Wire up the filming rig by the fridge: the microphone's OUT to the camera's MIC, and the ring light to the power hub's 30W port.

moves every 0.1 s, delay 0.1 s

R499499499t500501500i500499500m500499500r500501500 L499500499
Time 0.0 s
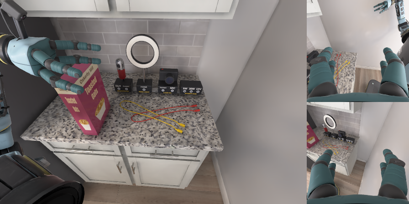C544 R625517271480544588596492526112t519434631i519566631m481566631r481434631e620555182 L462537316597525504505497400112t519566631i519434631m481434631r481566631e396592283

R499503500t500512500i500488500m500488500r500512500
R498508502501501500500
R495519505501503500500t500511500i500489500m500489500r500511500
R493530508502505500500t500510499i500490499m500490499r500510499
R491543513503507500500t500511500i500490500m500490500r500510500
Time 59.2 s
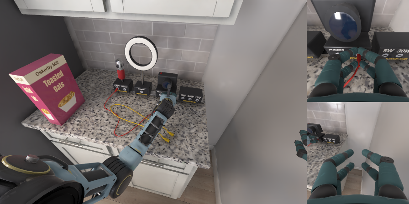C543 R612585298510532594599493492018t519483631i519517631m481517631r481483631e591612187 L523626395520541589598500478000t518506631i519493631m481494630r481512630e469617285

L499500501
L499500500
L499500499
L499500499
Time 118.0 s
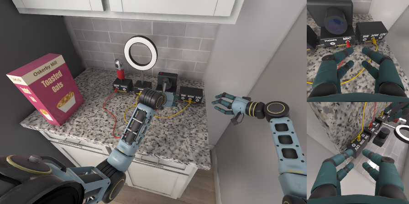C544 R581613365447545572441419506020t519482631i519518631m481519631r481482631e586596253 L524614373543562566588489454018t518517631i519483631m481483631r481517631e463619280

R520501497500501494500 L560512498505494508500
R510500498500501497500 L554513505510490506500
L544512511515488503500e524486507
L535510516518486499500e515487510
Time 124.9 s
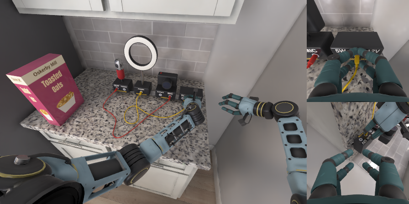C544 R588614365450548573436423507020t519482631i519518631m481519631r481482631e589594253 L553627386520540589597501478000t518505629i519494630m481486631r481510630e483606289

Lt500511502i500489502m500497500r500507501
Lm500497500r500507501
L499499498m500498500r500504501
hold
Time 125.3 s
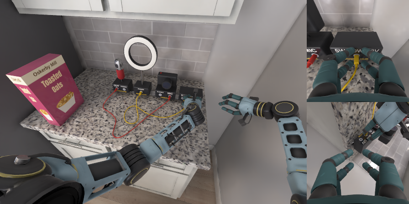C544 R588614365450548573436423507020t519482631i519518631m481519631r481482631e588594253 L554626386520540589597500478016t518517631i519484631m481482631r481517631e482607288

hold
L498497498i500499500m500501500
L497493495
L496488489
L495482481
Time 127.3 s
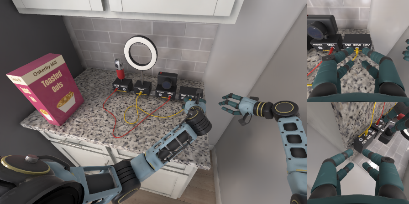C544 R588614365450548573436423507020t519482631i519518631m481519631r481482631e588594253 L549611365520540589597500478017t518517631i519483631m481483631r481517631e475615279

hold
hold
L498499500e498499505
Le494498510
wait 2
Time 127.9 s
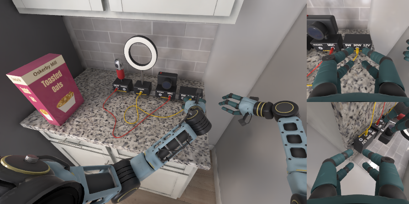C544 R588613365450548573436423507020t519482631i519518631m481519631r481482631e588594253 L548611366520540589597500478017t518517631i519483631m481483631r481517631e475615280

hold
hold
hold
B498501504
B493505516
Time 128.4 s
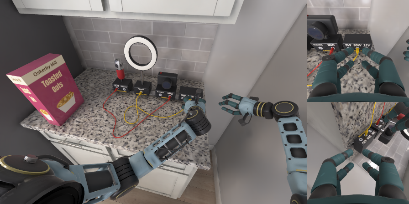C544 R588614365450548573436423507020t519482631i519518631m481519631r481482631e588594253 L548611366520540589597500478017t518517631i519483631m481483631r481517631e474615281

B486510532
B479515548
B474518560
B470520569
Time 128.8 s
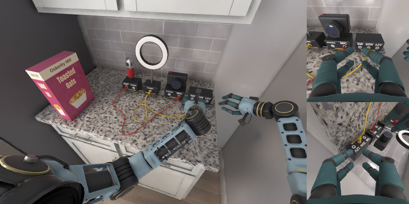C544 R587614364450548572436423507020t519482631i519518631m481519631r481482631e587594252 L547612365520540589597501478017t518517631i519483631m481483631r481517631e472615281

B468522573
B467522574
B469521570
B472518563
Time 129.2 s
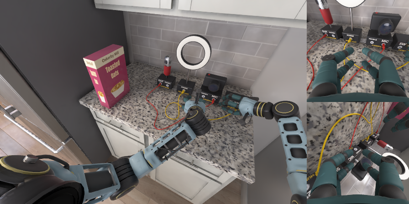C544 R588614364450548572436423507020t519482631i519518631m481519631r481482631e589594252 L548611365521540589597500477017t518517631i519483631m481483631r481517631e474615281

B477515552
B483511539
B491507523
hold
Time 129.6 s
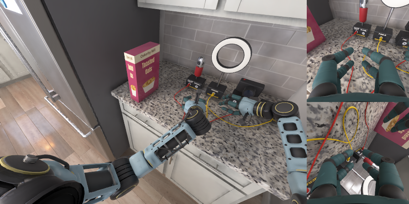C544 R589613365451548573436424507020t519482631i519518631m481519631r481482631e589593254 L549611366521540589597500477017t518517631i519483631m481483631r481517631e474615282

hold
hold
hold
hold
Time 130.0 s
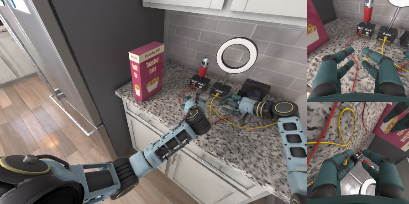C544 R588614365450548572436423507020t519482631i519518631m481519631r481482631e588593253 L548612366520540589597500477017t518517631i519483631m481483631r481517631e473615281

hold
hold
hold
hold
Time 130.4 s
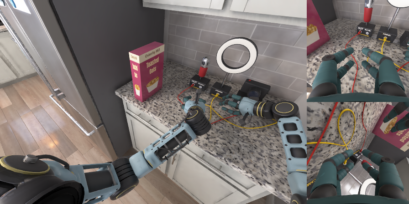C544 R588614365450548573436423507020t519482631i519518631m481519631r481482631e589594253 L548611366521540589597500477017t518517631i519483631m481483631r481517631e474615281

hold
hold
R496498494t500489500i500511500m500510500r500490500 L494496497500501500500t500511500i500490500m500490500r500510500
R494497489500499501500t500485500i500515500m500514500r500485500 L488493494499502500500t500522500i500478500m500478500r500522500
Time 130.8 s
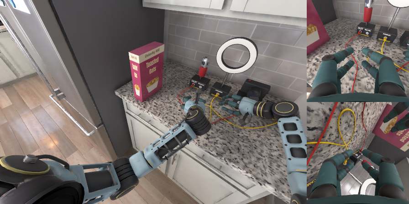C544 R588614365450548573436423507023t519480631i519519631m481520631r481481631e589594253 L548611365521540589597500477021t518519631i519482631m481481631r481519631e474615281

R490495479501498501500 L477487489499503501500t500532500i500467500m500468500r500532500
R487492470501498502500 L467481485498505501500t500534499i500465499m500465499r500535499
R484490459 L456474483498507501500r500525499
R483488451 L447469482497508501500e463511498
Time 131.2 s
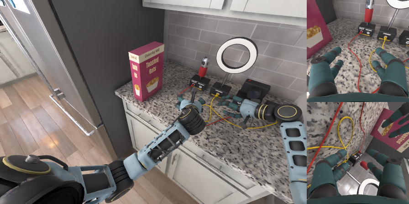C544 R586612359449547572437423506048t519467631i519532631m481532631r481468631e589598248 L542608362524542588597501474087t518553632i519450632m481450632r481550632e470617280

R484488445 L441465484497509502500
R485487443 L438463488497510502500
R487488445500500500500 L438461494497510502500i500499500m500499500
R489490451499500499500 L438461499497511502500e468497515
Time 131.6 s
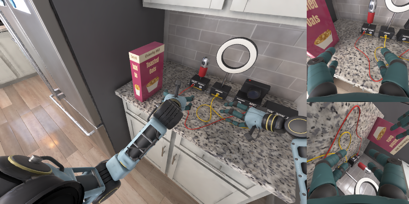C544 R582609343449547572437422506049t519467631i519533631m481533631r481467631e591607235 L525598358531545584593501465103t518560631i519441631m481440631r481559631e459620280

R492492461 L438460505496510502500e472493521
R494494471499500499500 L438461511496510503500e474489526
L439461518496510503500e479485531
R498498491 L440462523497510502500e482482534
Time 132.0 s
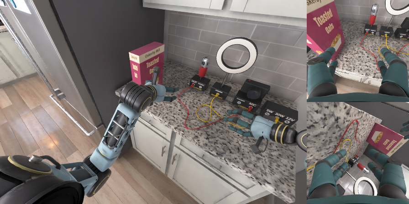C544 R580606331450548573436423507049t519467631i519533631m481533631r481467631e593611223 L505585361540549577588501453104t518560631i519440631m481440631r481560631e448618287

R499499496 L442462528497510502500e484479536
L444463532497510502500
L447464536497509502500
L449465540497509501500
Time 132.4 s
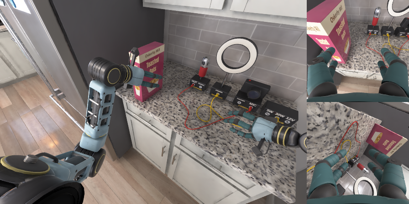C544 R579606330450548572436423507049t519467631i519533631m481533631r481467631e593611222 L488574370547553570583501444104t518560631i519440631m481440631r481560631e443611298

L451467543498508501500
L453468545498508501500
L457471543498507501500
L463474539498506501500
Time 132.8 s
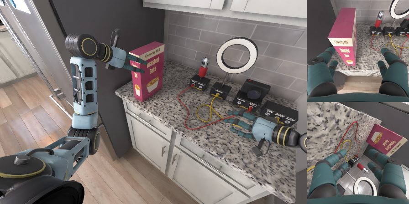C544 R579606330450548572436423507049t519467631i519533631m481533631r481467631e593611222 L476566382552556565578500437104t518560631i519440631m481440631r481560631e440603306

L471480531499504501500
L480485523500503501500
L488491513
hold
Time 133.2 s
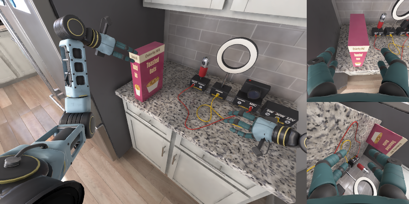C544 R579606330450548572436423507049t519467631i519533631m481533631r481467631e594611221 L466560392555557561574500433104t518560631i519440631m481440631r481560631e436591314

hold
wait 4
L501500499
R501500499 L502500499
hold
